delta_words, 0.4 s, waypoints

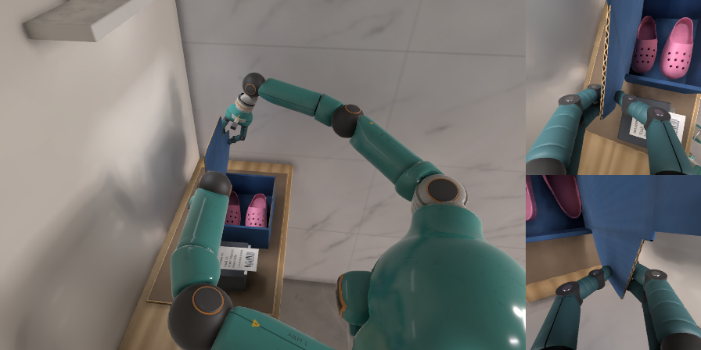R -124 680 987, -41 91 9, -90 -42 14, 0, tips 0 -9 145, 12 7 146, -12 7 146. L -162 697 648, -24 85 46, 97 24 7, 0, tips 0 9 145, 12 -7 146, -12 -6 147. Base. Camera 901, 0 65 76, 100 0 0

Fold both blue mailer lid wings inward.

R right 26 near 12 tipnear 13 cw 25 tipleft 4t500512495i500490496m500490495 L right 28 away 5 tipaway 7 ccw 20 tipright 7t500488494i500508496m500510495 B500500500
